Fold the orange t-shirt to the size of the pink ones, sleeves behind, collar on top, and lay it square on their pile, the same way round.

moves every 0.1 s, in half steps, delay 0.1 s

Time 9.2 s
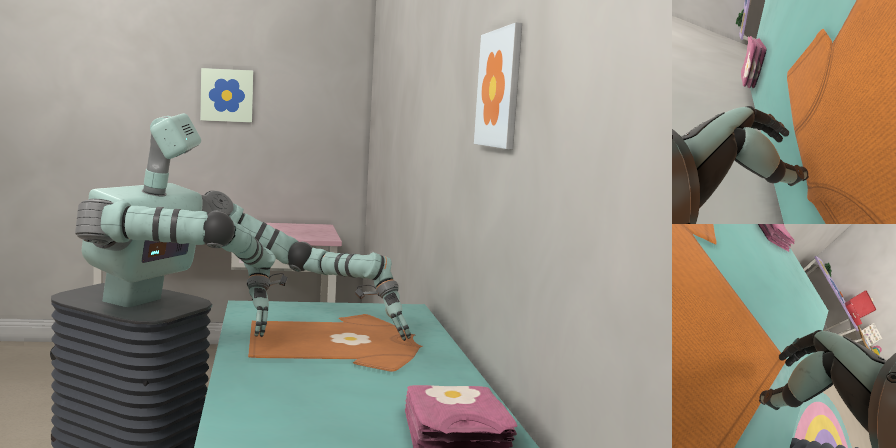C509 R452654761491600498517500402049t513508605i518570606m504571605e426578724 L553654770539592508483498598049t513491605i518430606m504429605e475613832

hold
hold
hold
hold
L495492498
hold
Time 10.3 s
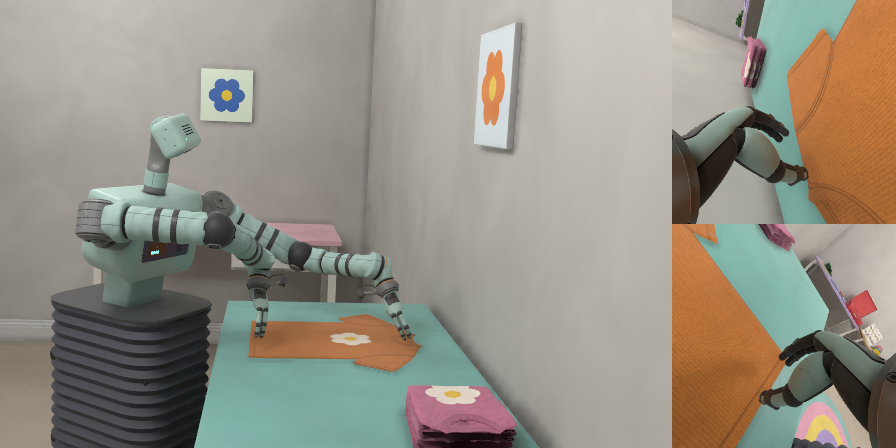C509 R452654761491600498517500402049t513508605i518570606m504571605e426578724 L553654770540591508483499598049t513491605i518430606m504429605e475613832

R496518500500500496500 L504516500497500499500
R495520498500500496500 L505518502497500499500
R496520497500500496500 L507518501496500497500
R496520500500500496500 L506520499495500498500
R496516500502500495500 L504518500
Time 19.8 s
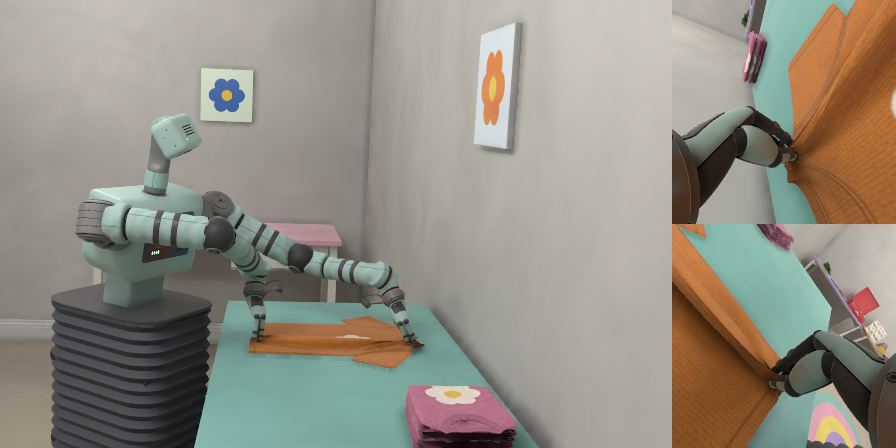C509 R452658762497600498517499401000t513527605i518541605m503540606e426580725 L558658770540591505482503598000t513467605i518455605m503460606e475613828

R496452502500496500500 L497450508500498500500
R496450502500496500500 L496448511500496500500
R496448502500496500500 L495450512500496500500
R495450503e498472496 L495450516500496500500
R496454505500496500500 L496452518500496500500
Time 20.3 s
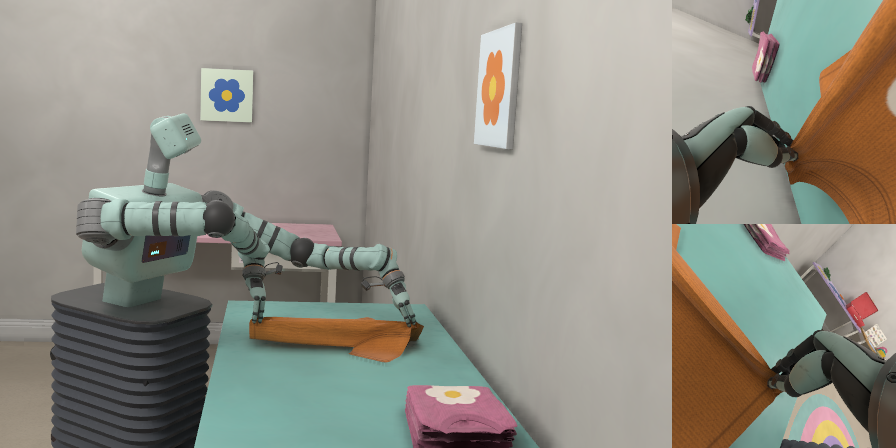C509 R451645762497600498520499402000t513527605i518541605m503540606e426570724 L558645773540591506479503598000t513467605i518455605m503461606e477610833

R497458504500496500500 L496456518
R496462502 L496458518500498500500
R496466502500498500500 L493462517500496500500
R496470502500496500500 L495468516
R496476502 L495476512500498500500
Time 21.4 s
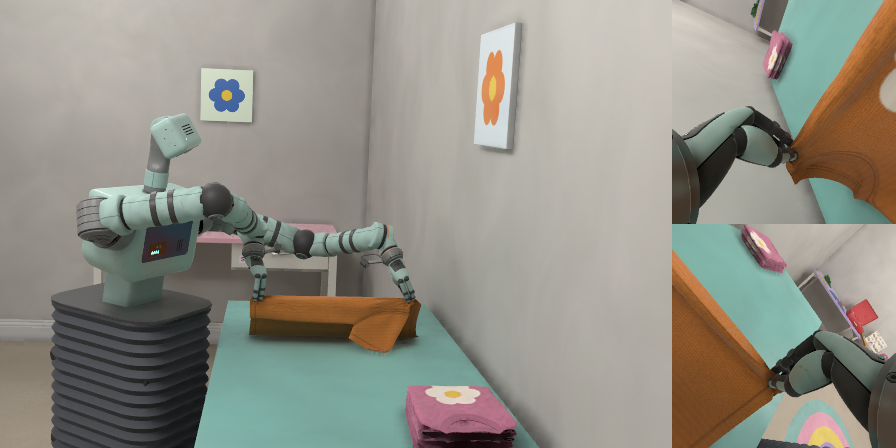C509 R451631764497600498524499403000t513527605i518541605m503540606e424560723 L557631780540591507475503597000t513467605i518455605m503461606e478605841

hold
hold
R495486498498498501500 L496486505498498501500
R495474498498496501500 L495474512497496499500
R495468498500496500500 L495468516497496499500
R496466497499494498500 L493466517497496499500
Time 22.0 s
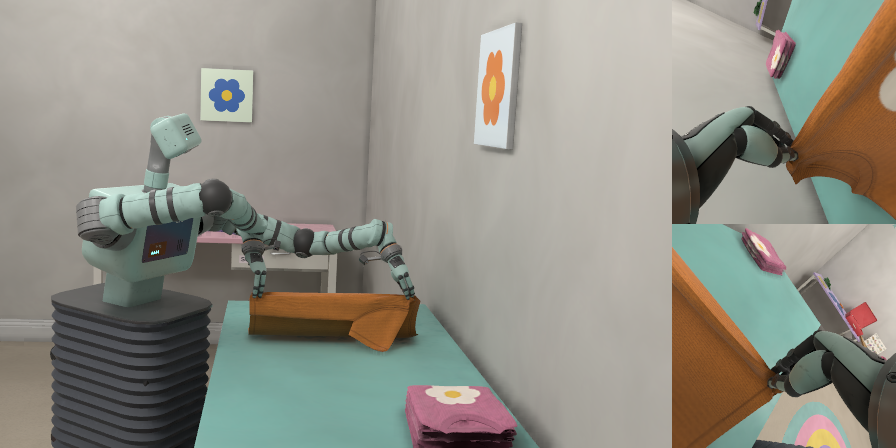C509 R451628764497600497526498403000t513527605i518541605m503540606e424557723 L557628781540592507473505596000t513467605i518455605m503461606e478604843

R495464496497494499500 L493464517497494499500
R495462496498494501500e494480492 L492460520496494500500
R496460493497494499500 L490458521496494500500
R495458491497494499500 L490456521495494498500
R495454491497492499500 L490452521495492498500
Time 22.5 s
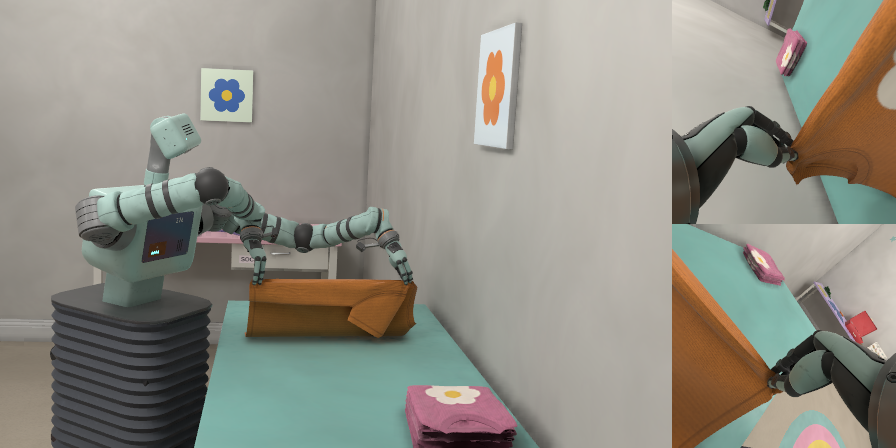C509 R450618762498600495531496405000t513527605i518541605m503540606e422550722 L555618787540592505468508594000t513467605i518455605m503461606e477601848

R496452488497490499500 L489450522496492500500
R496450484497490499500 L486448521493492499500
R495448482497490499500 L485446519493490499500
R496444479497490499500 L484444517493488499500
R497442477496488500500 L481442512492488497500
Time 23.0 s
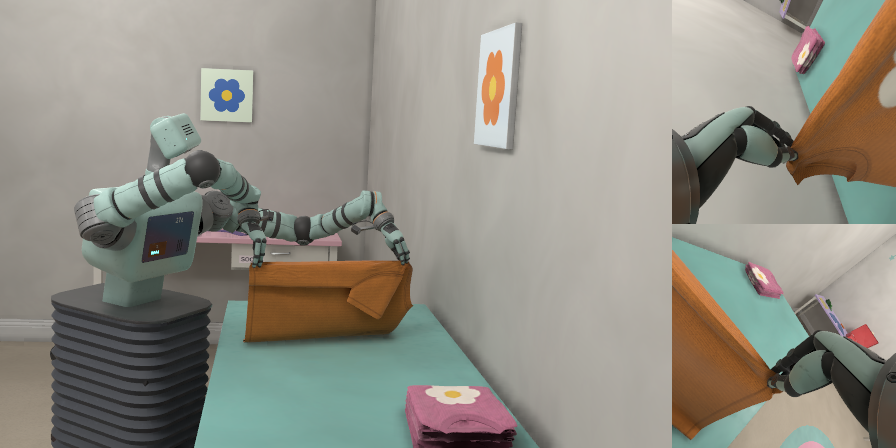C509 R450605758500600493540494409000t514527605i518541605m503540606e417539718 L552605793540592503460514590000t513467605i518455605m503461606e476596855

R499444471496486500500e475466472 L479444508492486497500
R499446467495484498500e476472470 L478444505489484496500
R500448460493484499500 L476448501491484496500
R501450454493484499500 L474450502491484496500
R502454452495484498500 L474452502491484496500
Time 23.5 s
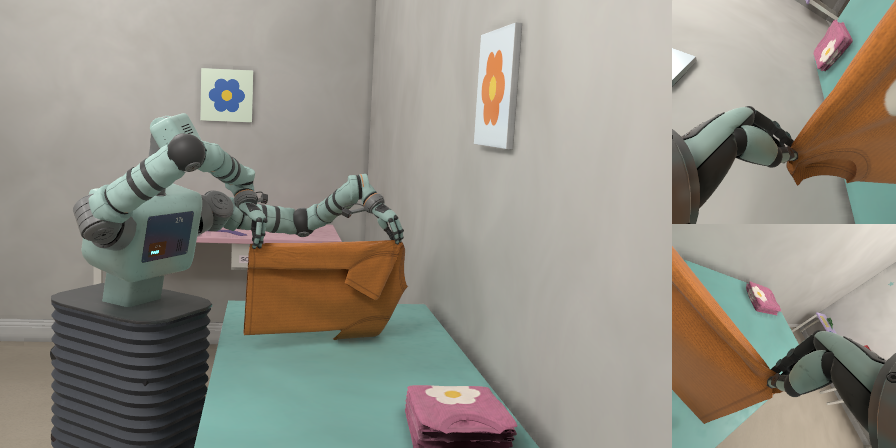C509 R451590749502599488553489416000t514528605i518541605m503540606e409529710 L547590794543590501448523582000t512467605i518455605m503461606e475590861

R503456449496486500500 L474456502493484495500
R504460446496486500500 L473460500493486495500
R506462445495486498500 L473462500491486496500
R508466444493484499500 L473464500491486496500
R507470443493484499500 L473466500491486496500
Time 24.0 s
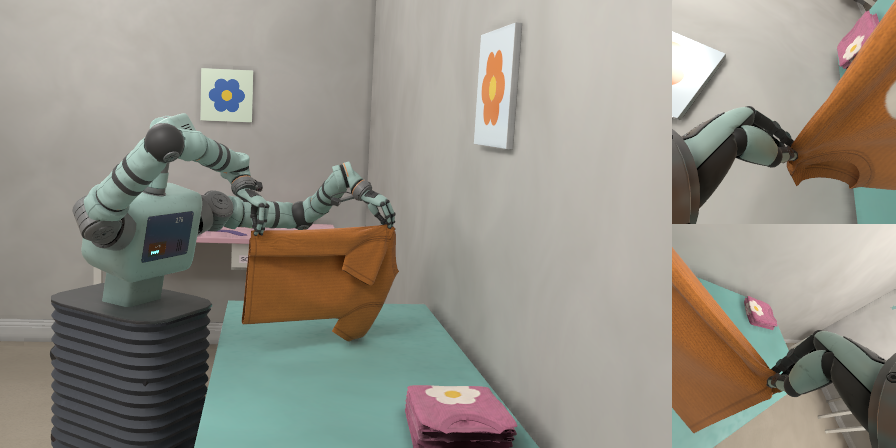C509 R453579734504599484564485425000t514528605i518541605m503540606e399523698 L540580795547588501438532571000t512467605i518455605m504462606e473586865

R507474443495486498500 L472472498491484496500
R509476442495486498500 L474476497493482495500
R513480442493488499500 L475480495495484494500
R515482445493490499500 L476482492495486494500
R517484449495490498500e485518465 L478484489495486494500
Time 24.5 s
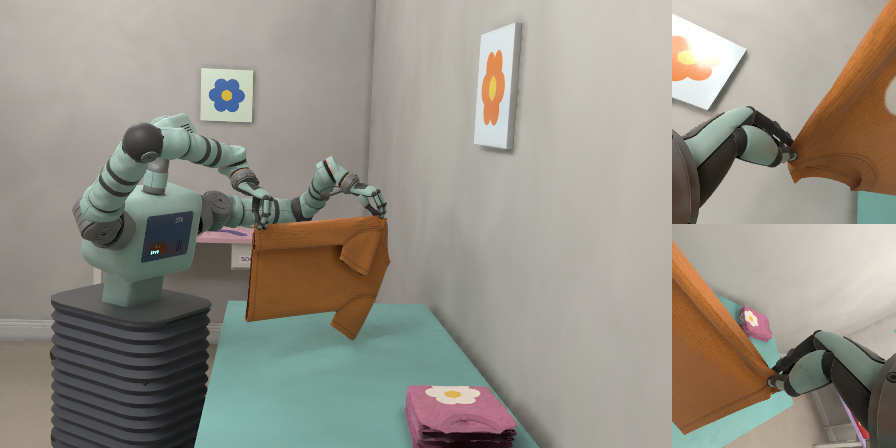C509 R457573718507597479574480435000t515528605i518541605m503539606e389523686 L534573794551586502430541559000t512467605i518455605m504462606e473582867

R519486450495490498500 L479484486495486494500
R519488450495492498500 L481486485495486496500
R518488452495492498500 L481486485495486496500
R518488457495492498500 L482488482495488496500
R520490461497492499500 L485490483495490496500
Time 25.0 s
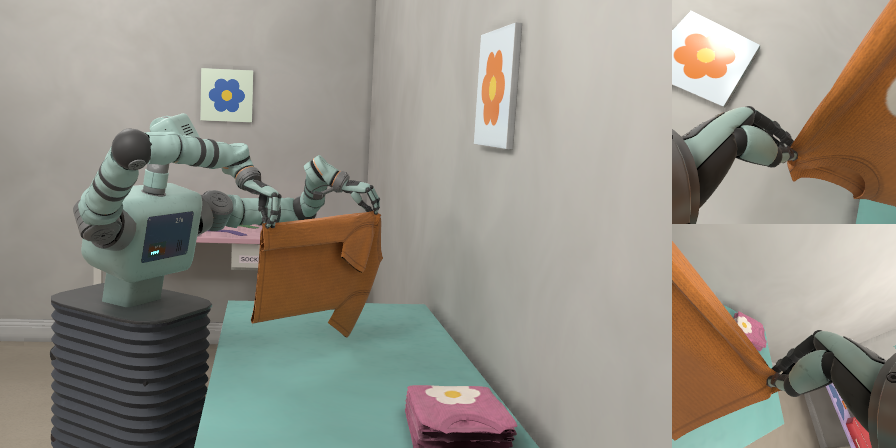C509 R464570705510596475579477443000t515528605i518541605m503539605e385527679 L529570790555583505425547546000t512466605i518455605m504462606e475581863

R519492463497494499500 L485492483495490496500
R518494464495494498500 L486492485495490496500
R517496467496494497500 L486494487498492496500m501513491
R514496470497494499500 L486496487498492496500
R513496473497494499500 L488494486496492497500
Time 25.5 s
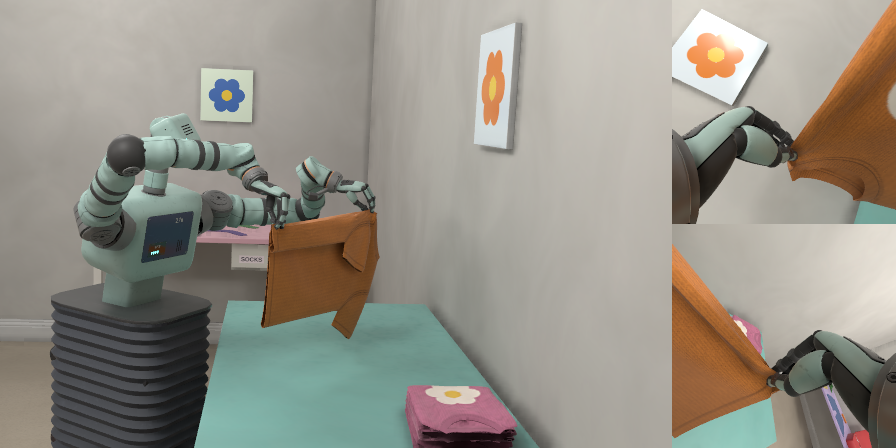C509 R470569695512595473582475449000t515528605i518541605m503539605e383530675 L526569786557582507423551538000t512467605i518455605m504462606e477581857

R511496477497496499500 L490494489496494497500
R504496487 L493496495
R500496496m502487492
hold
hold
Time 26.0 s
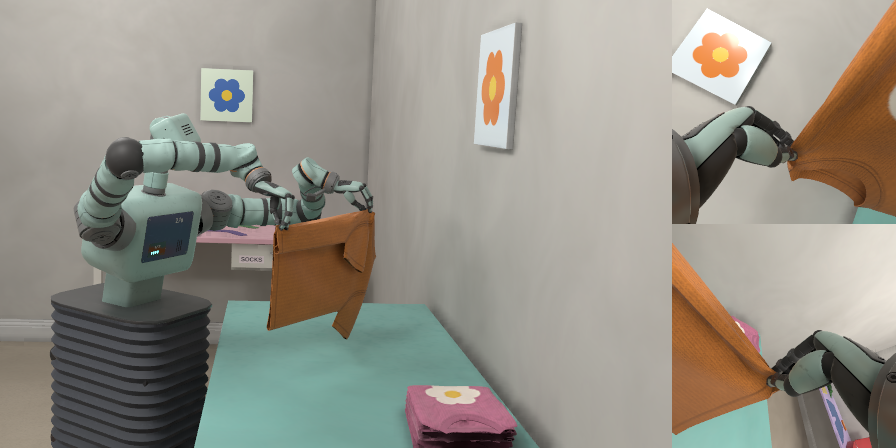C509 R472569691513595472583474451000t515528605i518541605m503539606e383531673 L525569784558581507422553534000t512467605i518455605m504462605e479581854

L497496499
hold
hold
hold
hold
hold
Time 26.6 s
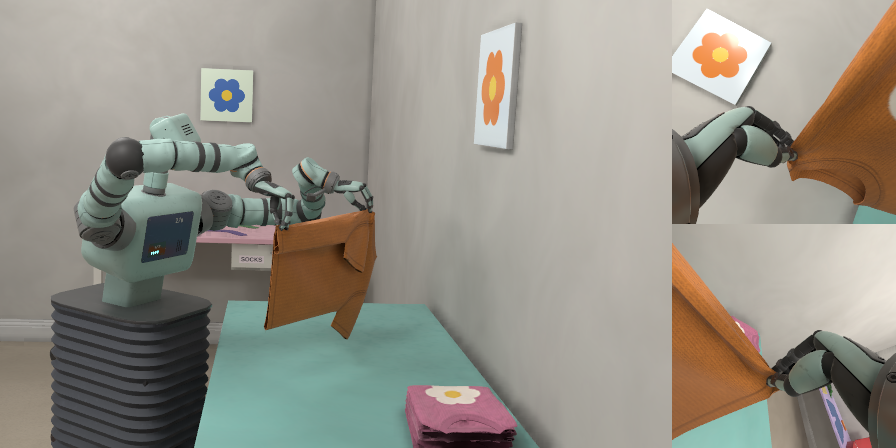C509 R472569691513595472583474451000t515528605i518541605m503539606e383531673 L525569784558581507422553534000t512467605i518455605m504462605e479581854

hold
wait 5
B500500501
B501498507
B502494519
B504491532
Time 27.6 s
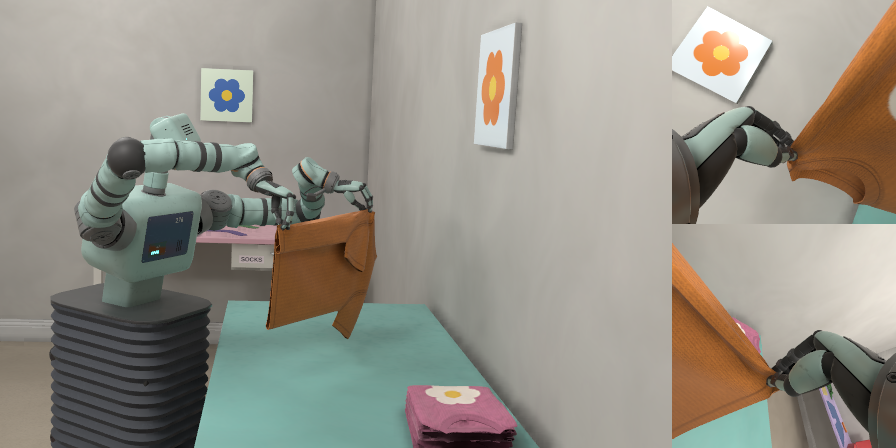C509 R474569692514595472584474453000t515528605i518541605m503539606e384531673 L525569786558581508422553533000t512467605i518455605m504462605e478581855

B506487544
B507484555
B508482563
B509481569
B509480572
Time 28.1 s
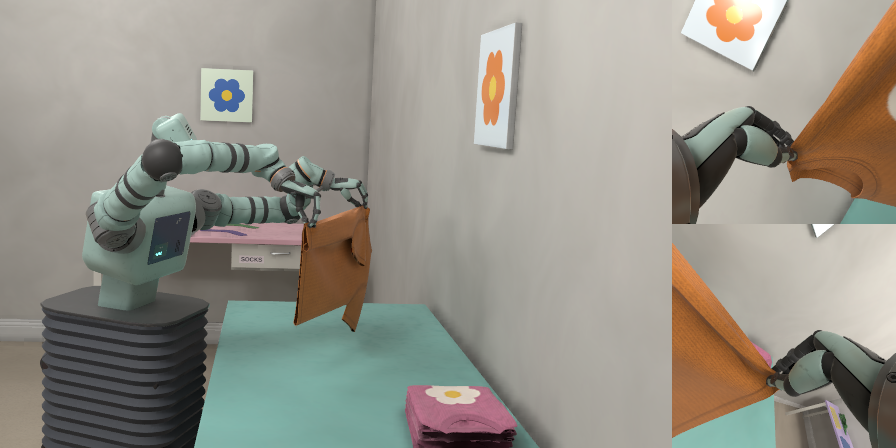C509 R490569707519595475592474470000t516528605i518542605m503538606e404532671 L521569810555581520417553517000t512467605i518455605m504462605e463581867

B509480572
B509480570
B509481565
B508483558
B506486548
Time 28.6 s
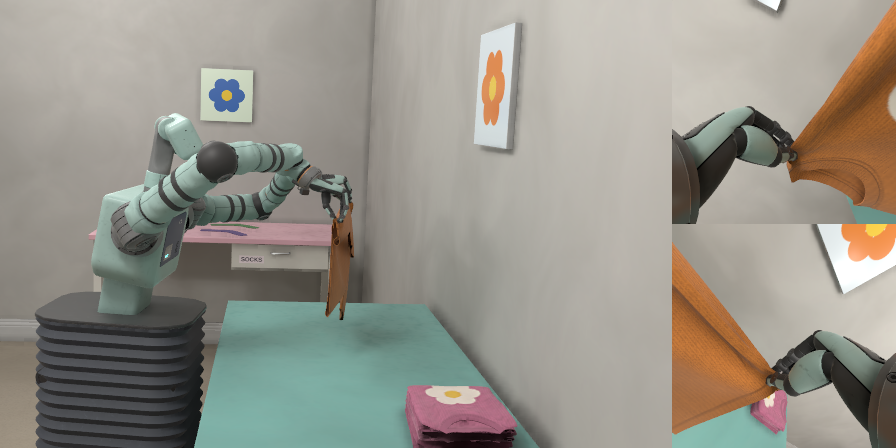C509 R506569733525595481596474496000t516528605i518542605m503538605e433531675 L509569840548581534415553494000t512466605i518455605m504462605e438581880

B504490537
B503493524
L495496503500498500500 B501497511
hold
hold
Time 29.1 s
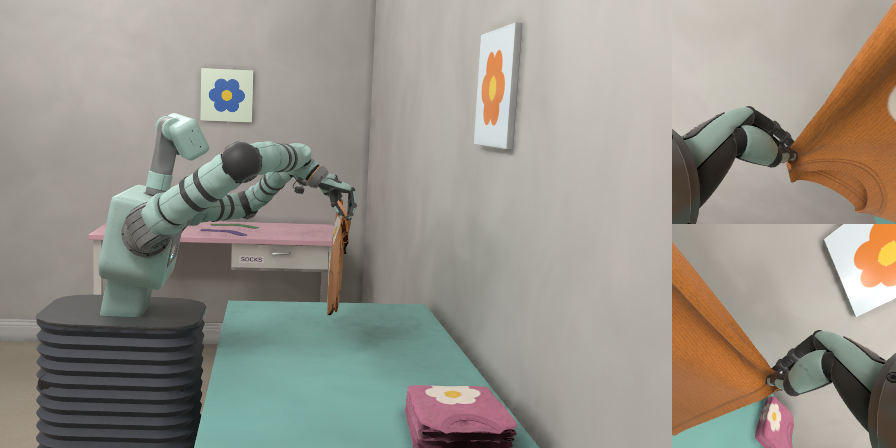C509 R510569743527595484596474506000t517528605i518542605m503537605e446531679 L503569850544581539416553485000t512467605i518455605m504462605e425581883

hold
hold
hold
hold
hold
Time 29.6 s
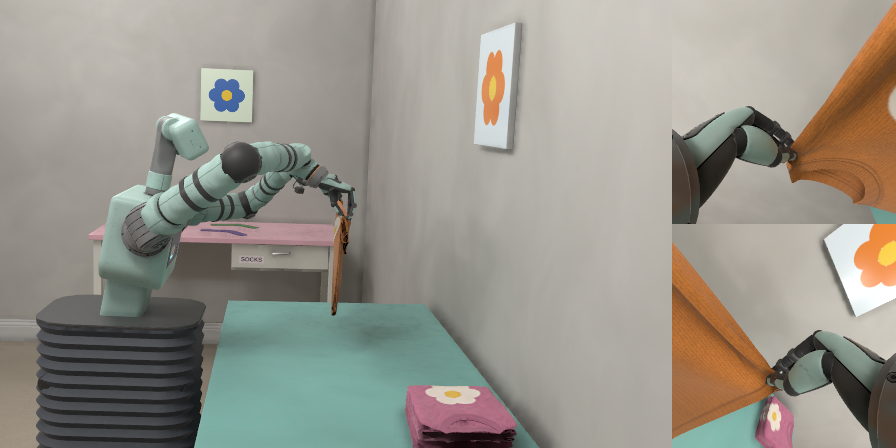C509 R510569743527595484596474506000t517528605i518542605m503537605e446531679 L503569850544581539416553485000t512467605i518455605m504462605e425581883

hold
hold
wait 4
R510496502499500498500 L509496500501500497500
R522496504500502496500 L522496504
R530498505 L528498506500500496500
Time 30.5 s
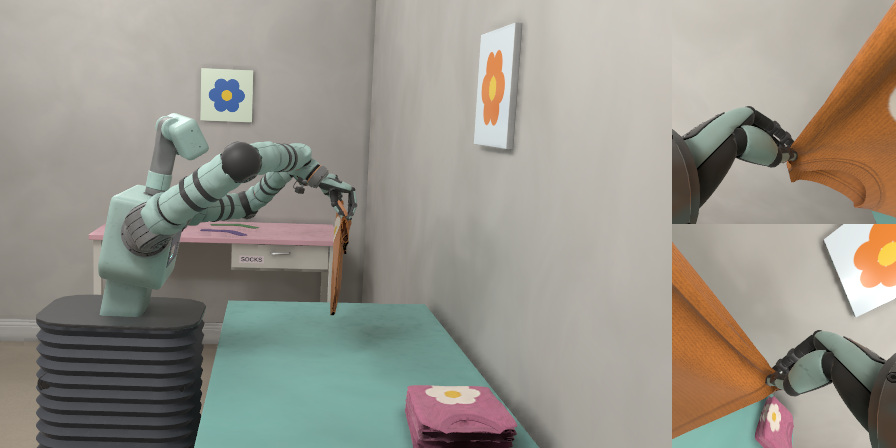C509 R511569744527595484596473506000t517528605i518542605m504537605e446532680 L504569850545581539417553485000t512467605i518455605m504462605e426581883

R534498505500502496500 L530498505502500495500
R535498507499502494500 L530496507502500495500
R534496505501502493500 L532496506501500493500
R537496506502502495500 L535496507501500493500
R541498506501502493500 L537496506501500493500
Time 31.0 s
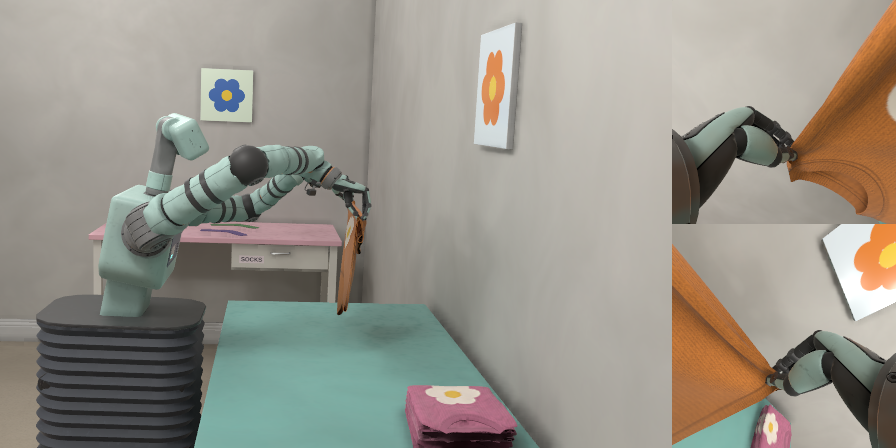C509 R521569746531594483595469504000t517528605i518542605m503537605e450534685 L513569853548578539419557486000t512467605i518455605m504462605e429583880

R542498508501502493500 L541496506500500491500
R544498507501502493500 L544496507500500491500
R546498506500502491500 L544498507501500493500
R548496507500504491500 L546498506503500492500
R550496506500504491500 L547496505502500490500
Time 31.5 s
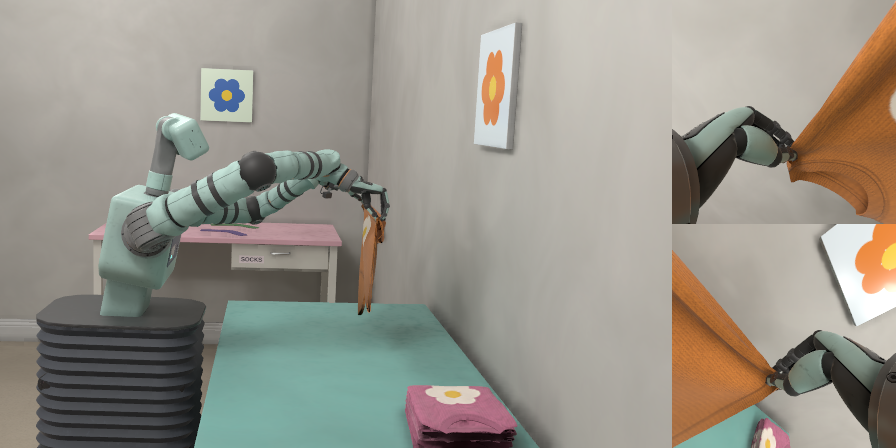C509 R534569748536592483593464501000t517528605i518542605m503537605e454538693 L526569855553575539423562486000t512467605i518455605m504462605e433584876

R553498507500502491500 L550496506501500488500
R555498506502502490500 L552498505501502488500
R556498505502504490500 L555498506502502490500
R556502505500502491500 L555502503502500490500
R556510505500500491500 L555508503501500488500e527494469
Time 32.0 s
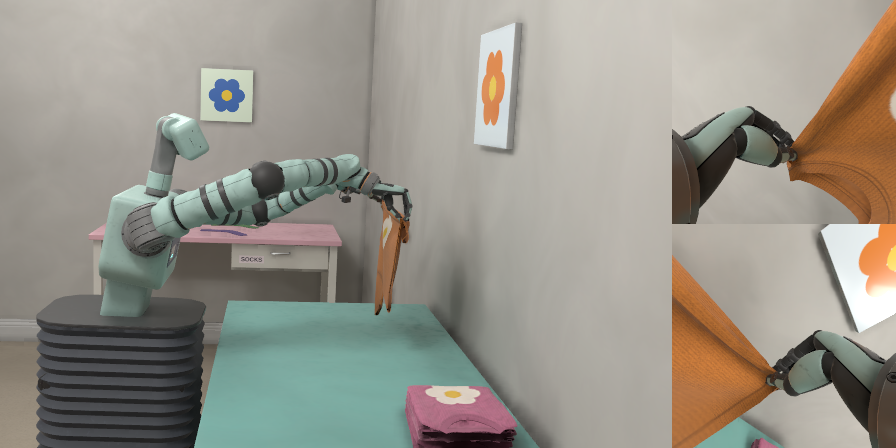C509 R551569751541589482590457498000t517529605i518542605m503537605e459544704 L541569857559570540428568487000t512466605i518455605m504462605e439585870

R555522501501500493500 L553522502502500490500
R543532501499500494500 L543532501502500490500
R506538499500500496500 L508538498500500496500
R469542496500500500500 L467540497499500503500
R445542490500500504500e501482453 L447538493499500507500
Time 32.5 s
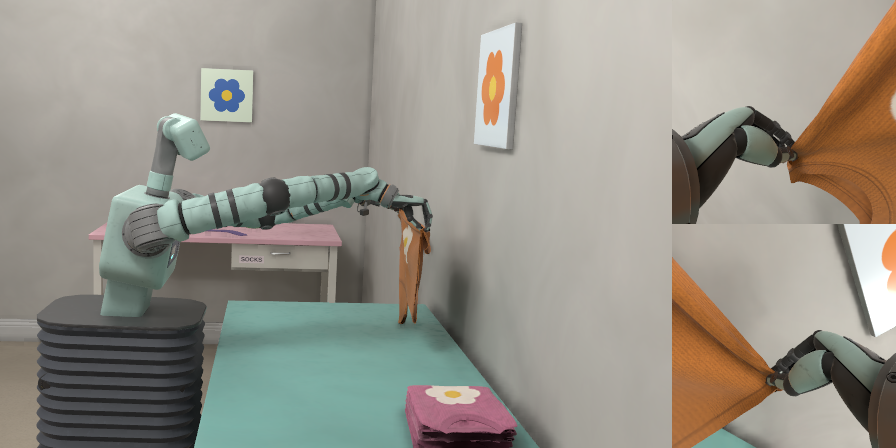C509 R563577752545587481588453498000t517529605i518542606m503537605e462554715 L554577858564566540433573487000t512466605i518455605m504462605e443587865

R439542491500500509500e497484459 L443540493498500510500
R442542491501500511500 L441542494497500513500
R443544493502500513500 L444544495497500513500
R443544493501502511500 L445544494497500513500
R442542491500502509500 L443542493497498513500
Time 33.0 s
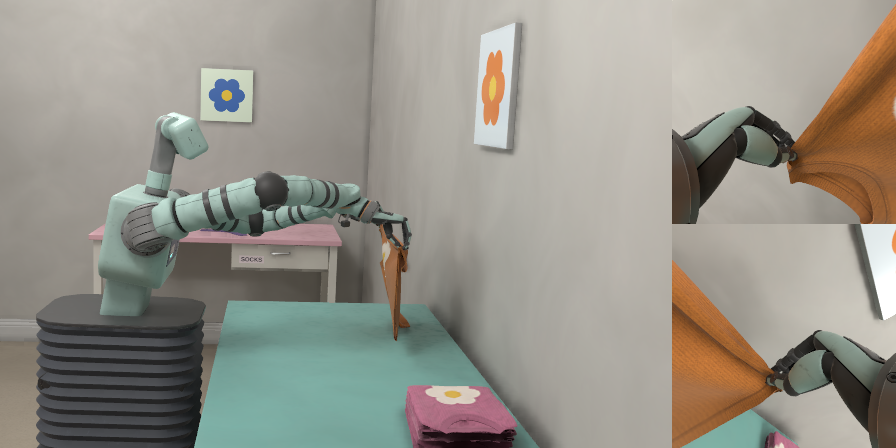C509 R548590751539590482591460498000t517529605i518542605m503537605e461549701 L539590857558572539426566486000t512466605i518455605m504462605e434594873

R440540492500500509500 L439540495498498510500e468516525
R438540493500500509500 L438538493498500510500
R438540493501500511500 L438540493498500510500
R440540492500500509500 L439540495498498510500
R440540492500500509500 L439540495498498510500
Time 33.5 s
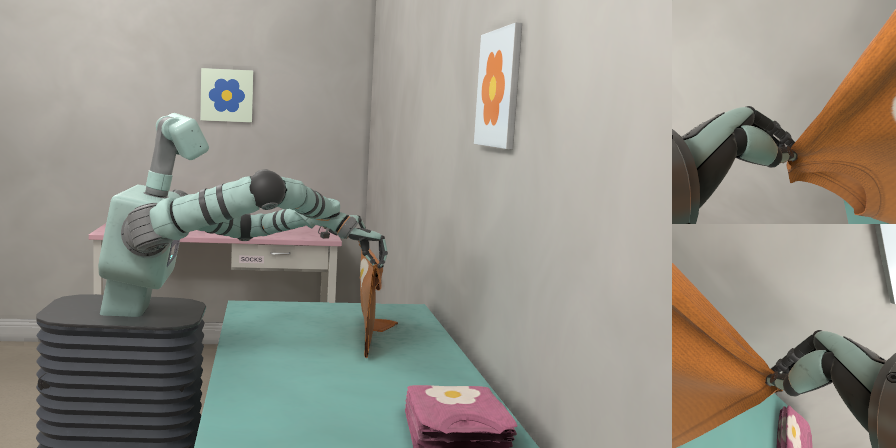C509 R532602749533593482594467497000t517528605i518542605m503537605e459548694 L523602855551577538421559485000t512466605i518455605m504462606e424600880

R442540491500500509500 L441540494498500510500
R443540493500502509500 L441540494498500510500e467508519
R443542493500502509500 L443542493498500510500
R445542494 L445542494497500508500
R448542495e501500506 L448542495499498507500
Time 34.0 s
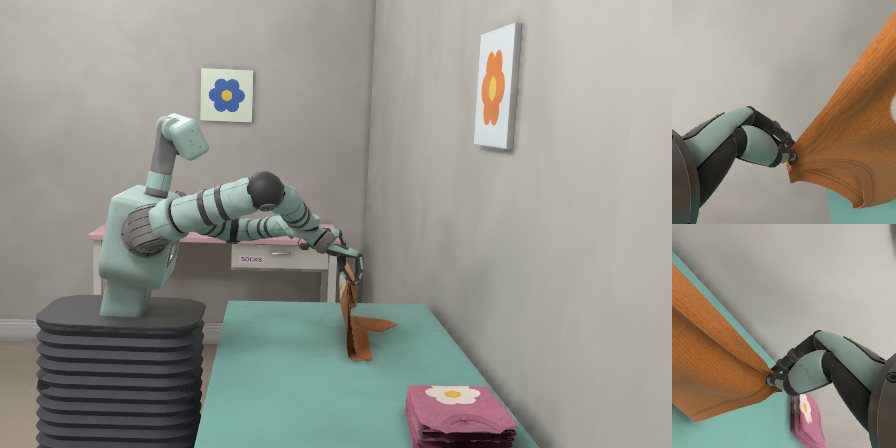C509 R516615748526595482596473497000t517528605i518542605m504537605e459549691 L507615854544582537416552484000t512466605i518455605m504462606e414603886

R450544494e501494520 L448542495
R450544494500500500500e501492524 L448542495499500503500
R452544493e505504522 L453544495499500503500
R454542494499500498500e509512518 L455544496499500503500
R454544494e507508528 L457544495
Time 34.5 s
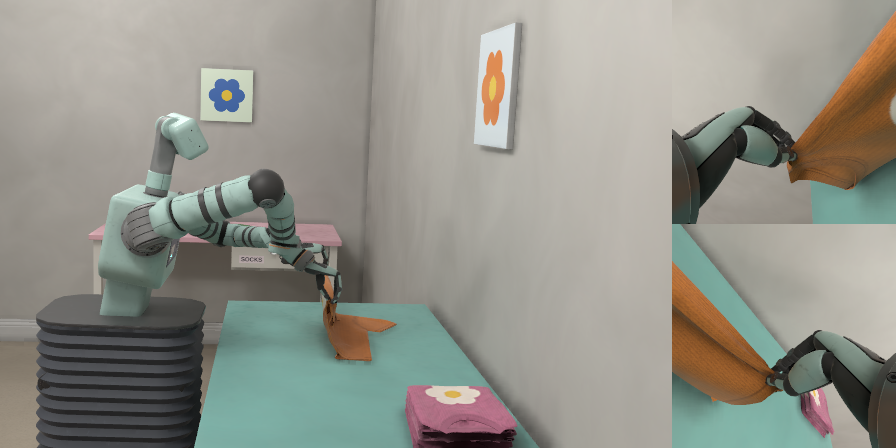C509 R502628747526595482596473497000t517528605i518542605m504537605e459548695 L493627853541584536415549484000t512466605i518455605m504462606e404607888

R457540495e505504536 L457540495499500503500
R457540495499500498500e502506539 L457540495
R457540495e501498555 L460538496501498502500
R462538495e497494564 L462536495
R462536495501500497500e496498567 L462536495501500502500
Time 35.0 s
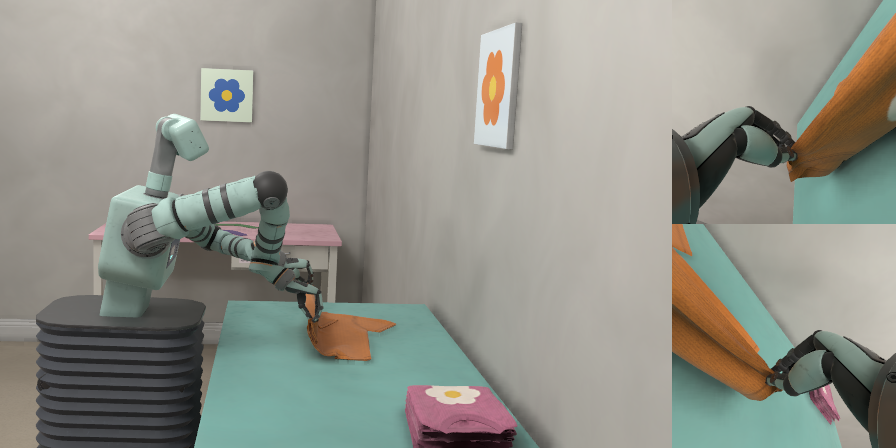C509 R490640746527594482596472498000t517528605i518542605m504537605e460549706 L481640852540584536414548483000t512466605i518455605m504462606e395611890

R462534495e494506568 L462536495
R466532495499502498500e491510563 L466532495
R469532496499502498500e490514564 L467532497
R468530494499500498500e491518556 L469530496
R466526495499500498500e492522547 L469526496
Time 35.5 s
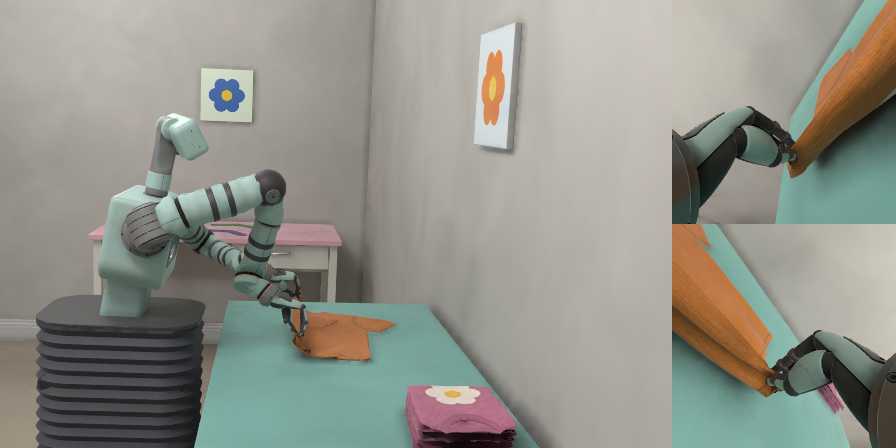C509 R481651745529594482595470497000t517528605i518542605m504537605e458550725 L472651851539585536414547484000t512466605i518455605m504462606e387614890

R469526496e493524539 L469526496
R471522497e491524536 L471522497
R469520496e493524530 L470518495
R470520495500500500500e494524528 L471518497
R476514497e495520521 L476514497
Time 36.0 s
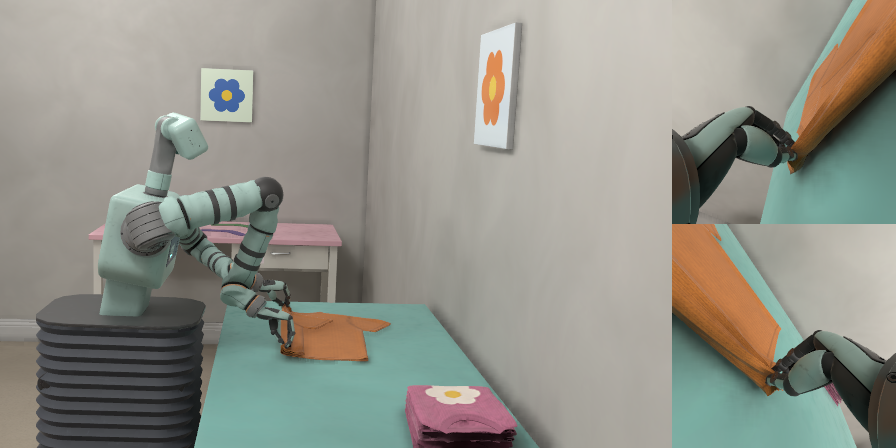C509 R472658744530593481595469497000t517528605i518542605m504537605e456556736 L463658851540585536414547483000t512466605i518455605m504462606e381616889

R485508497e496512513 L485508497
hold
hold
hold
hold
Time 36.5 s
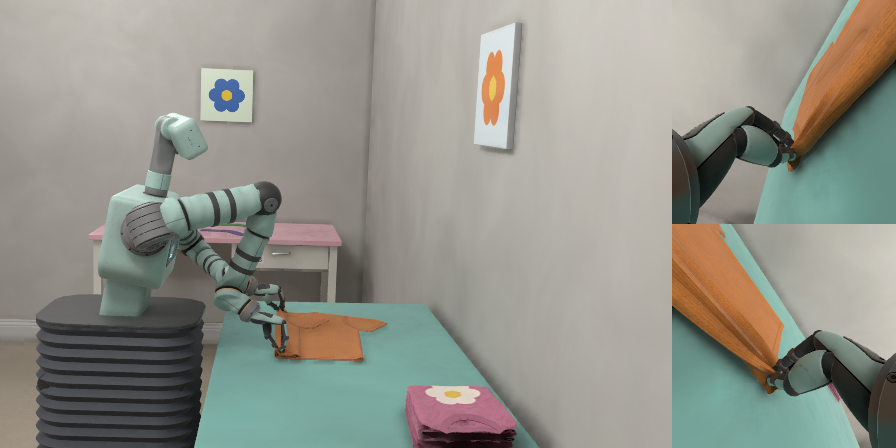C509 R469661744530593481595469497000t517528605i518542605m504537605e455559740 L460661850539585536413547483000t512466605i518455605m504462606e379617889

hold
R500496500
hold
L498498501
R499498498
L499496498
hold
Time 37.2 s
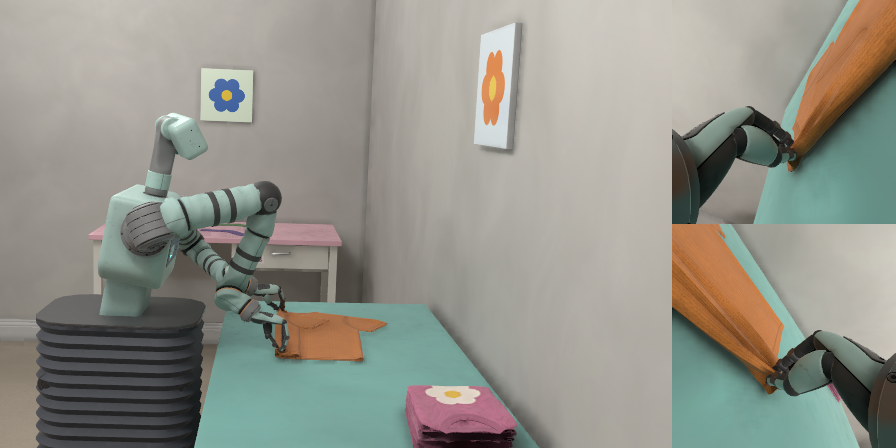C509 R469661744530593481595469497000t517528605i518542605m504537605e455558740 L460661850539585536413547483000t512466605i518455605m504462606e379616889

Rt501537480i496474484 Lt506464478i497522488m501512492
Rt499527488i498484492m500498497 Lt504475487i498512494m500503496
Rt497504498i500508501m500514501 Lt502500498i499494500m499486500
Rt496486500i500520500m500525500 Lt501518500i500481501m500473502
Rt496482500i500521500m500527501 Lt501524500i500480500m501478500
Rt497482500i500520498m501517499 Lt500522500i500484499m501484498
Rt499492500i500509499 Lt500510499i500494499m500494498
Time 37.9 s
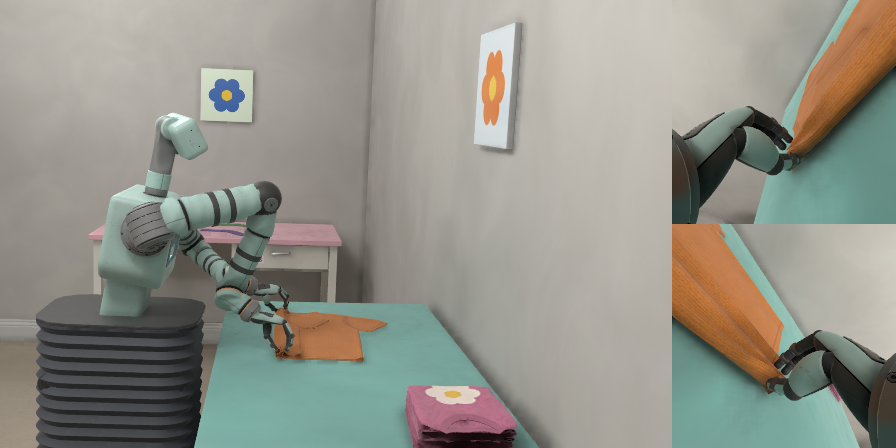C509 R469661744530593481595469497025t514520605i518557606m503559606e455558740 L460661850539585536413547483026t513478605i518440606m503440607e379617889

Rt500498500 Lt500502500i500499500
hold
hold
Ri500499500
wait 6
Rm500499501
hold
hold
R499496498 L497496499498500501500
R496486497 L497486499497502504500
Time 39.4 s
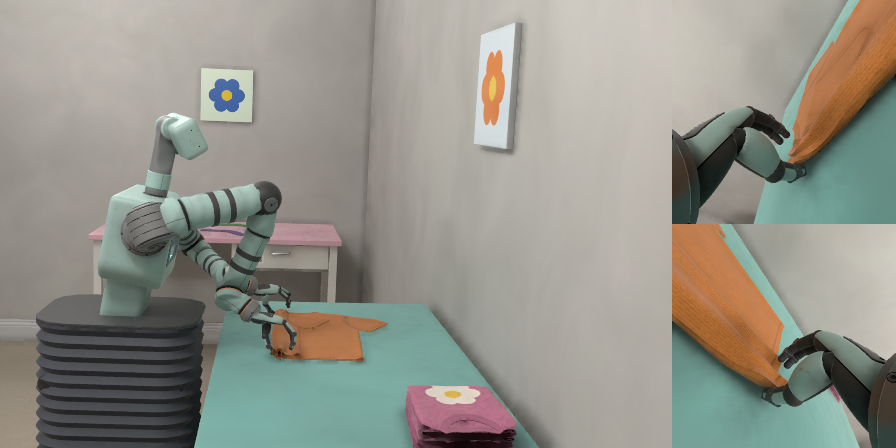C509 R469661744530593481595469497040t513513604i518566605m504566606e455558740 L460661850539585536413547483041t513487604i518434605m503434605e379617889

R495474498 L497472499496502509500
R495466498 L497464499493502513500
R497462499 L499460498492502515500
R500458496502500504500 L500456500495504512500
R504452494503498505500 L502456499496504509500e515454517
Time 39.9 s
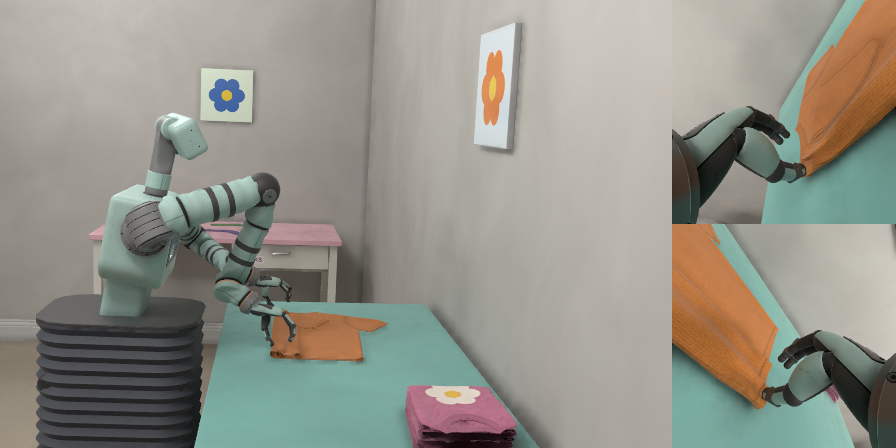C509 R469654744530593481595469497040t513513604i518566605m504565606e453552738 L460654850532590531409538483041t513487604i518434605m503434605e381610892

R507450492502498508500 L507454496496504509500e511470512
R510448488502500508500 L509452495494504510500e477546485
R514446484502500508500 L509454500494504510500e463594463
R518446482502498508500 L509456504495502507500e488564472
R521450480502498508500 L514458502496502506500e519514493
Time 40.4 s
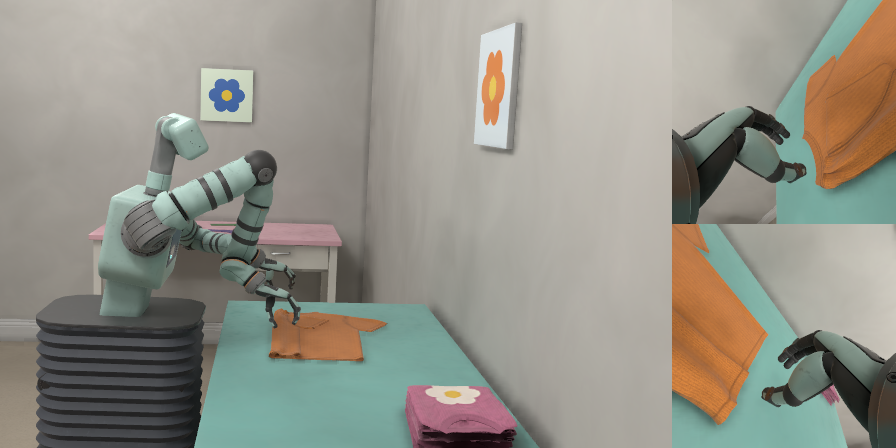C509 R472641742524596484597476498040t513513604i518566605m504565606e451536725 L462642850524594524405528485041t513487604i518434605m503434605e378614891

R526454476502498508500 L518460500497504508500e533488503
R528458475502498508500 L521464501496504509500e533480508
R528460475502500508500 L521470501495502507500e533480508
R528462477501500506500e487484430 L520474499496502506500
R527466477501500506500e492496428 L520476499496502506500
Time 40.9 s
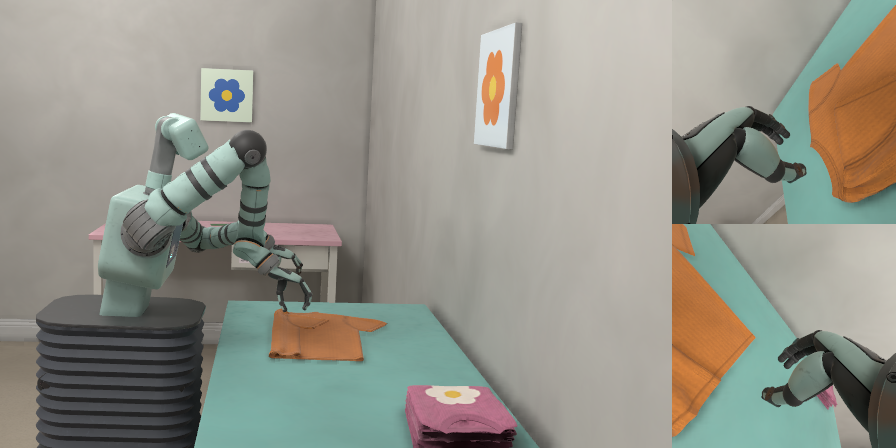C509 R479629736516598486599484499040t513513604i518566605m504565606e446524706 L467633851517597519403520487041t513487604i518434605m503434605e385612891

R526472476500500504500e495504433 L518480500496502506500
R525476478500500504500e497508441 L515484499497502504500
R520480481e496508453 L515486499497502504500
R517482485501498502500e495506464 L513488498
R509490491 L504492500
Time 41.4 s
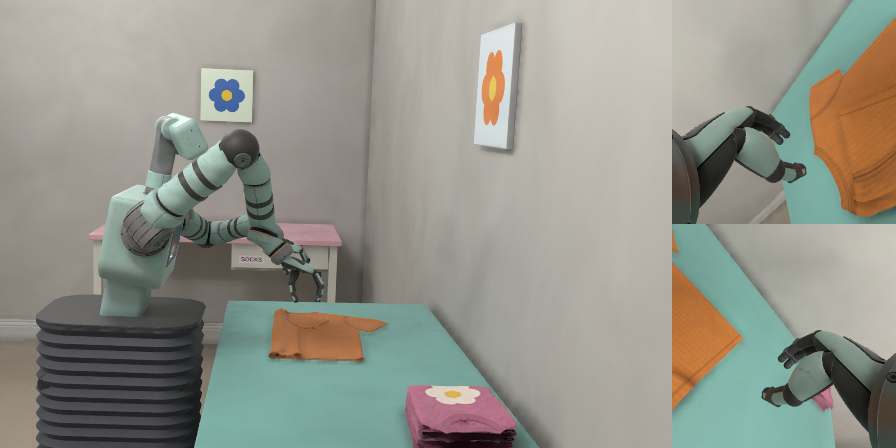C509 R486622730511598486599489499040t513513604i518566605m504565606e444525689 L472629851512598516402514488041t513487604i518434605m503434605e392609891

hold
hold
hold
L499498498
R497500499504502503500
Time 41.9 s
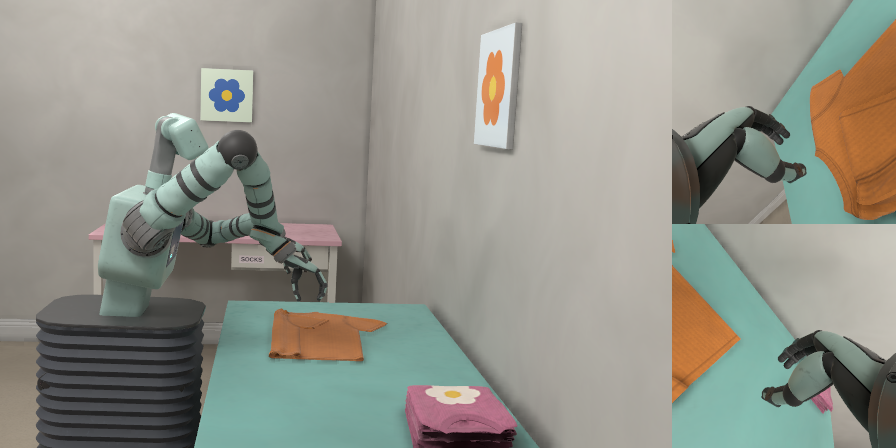C509 R487621729511598486599489500040t513513604i518566605m504565606e443525687 L473628851512598515402514488041t513487604i518434605m503434605e393608891

R494506505510508506500
R492512515517514512500e510510502
R488520524527520518500e513514503
R482524536537526524500e516522496
R480526548547534530500e520528495
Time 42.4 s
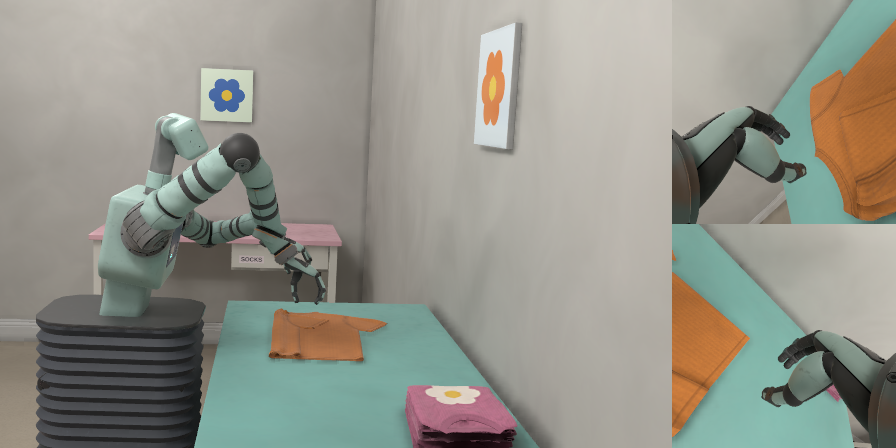C509 R485624733501600499599499489040t513513604i518566605m504565606e445527686 L473628851512598515402514488041t513487604i518434605m503434605e393608891

R479524560554544535500e522532495
R481518573562554543500e524538494
R485508586570562550500e527546491
R494494595577572555500e528552488
R511476597584582560500e525552487
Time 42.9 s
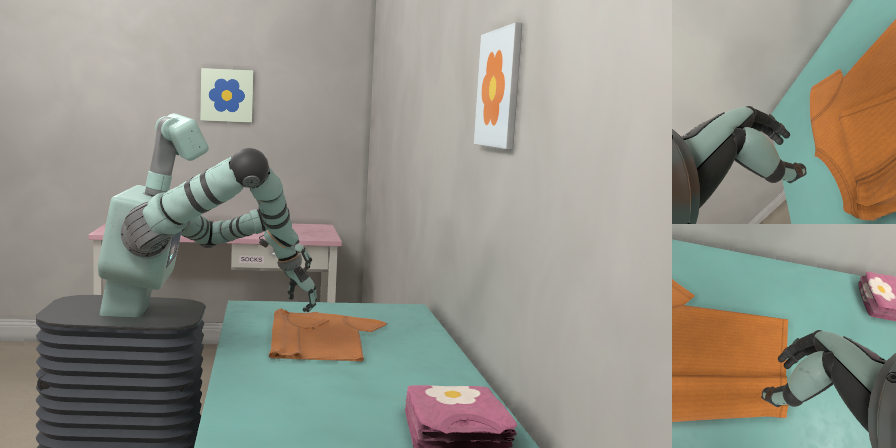C509 R480630754479581555577548459040t513513604i518565605m504565606e451536685 L473628851512598515402514488041t513487604i518434605m503434605e393608891

R532460594588592567500e524556486
R558446583592598575500e524564486
R582436564599602580500e522572482
R592432543602602585500
R582436528606596590500
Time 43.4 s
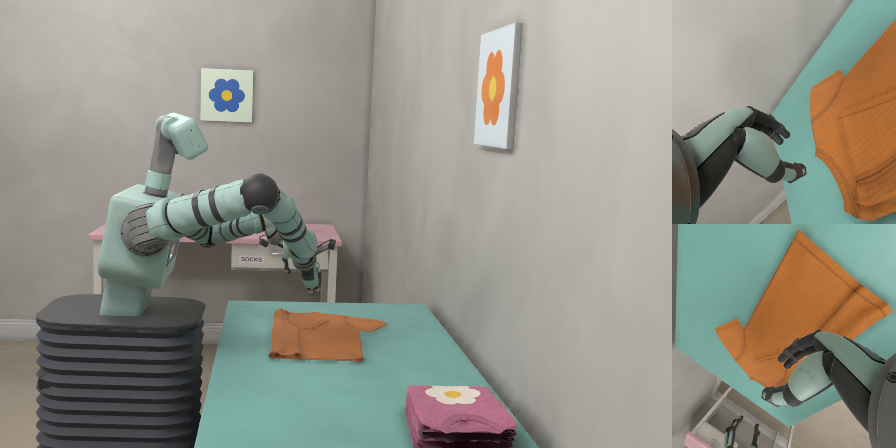C509 R494616780526506596493600496040t513513604i518565605m504565606e458551682 L473628851512598515402514488041t513487604i518434605m503434605e393608891

R557448520608588589500
R536466509605582588500
R529484490599582589500e512580505
R536502466592584588500e508574507
R549516446588586585500e505572504
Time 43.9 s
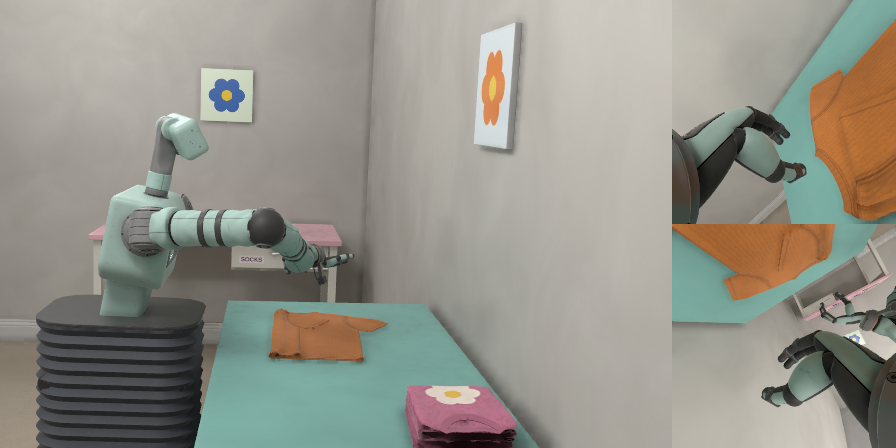C509 R513604782595495532471526592040t513513604i518565605m504565606e462570681 L473628851512598515402514488041t513487604i518434605m503434605e393608891

R553530428583586584500e500566504
R545540421577584580500e496558502
R528548423568580573500e495556503
R508554428561576568500e495552503
R495554437551570561500e494546501
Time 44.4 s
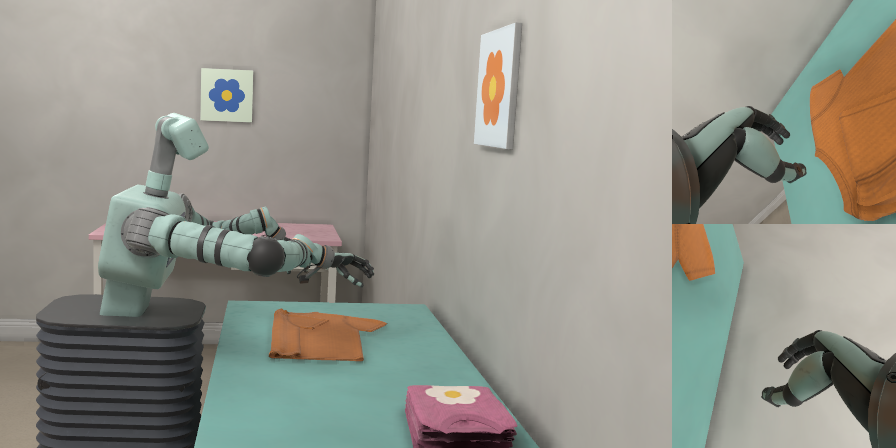C509 R524617762572566480555463575040t513513604i518565605m504565606e461587682 L473628851512598515402514488041t513487604i518434605m503434605e393608891

R484550447542560557500e492540502
R478542457534552550500e491534500
R476534465528544542500e492530502
R477528472522536534500e494526501
R480520479514526527500e496518502
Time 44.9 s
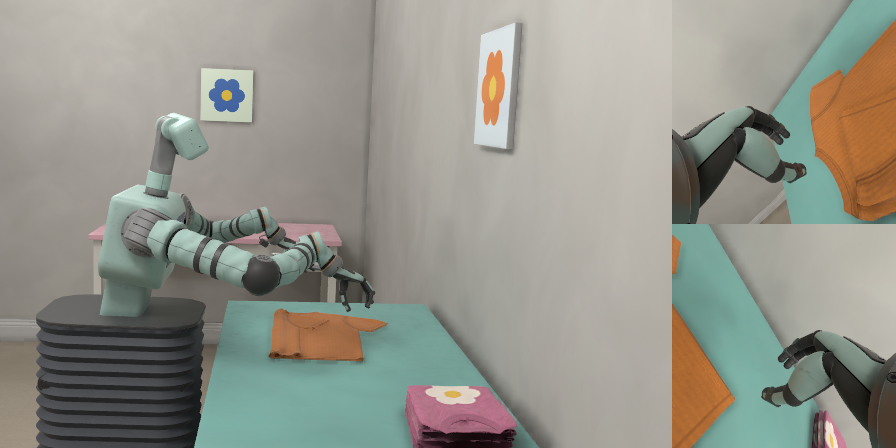C509 R519631749517598488597485519040t513513604i518565605m504565606e459598681 L473628851512598515402514488041t513487604i518434605m503434605e393608891

R484512486510518520500e497514504
R491504491505510511500
R495500496502504504500
hold
R497496499
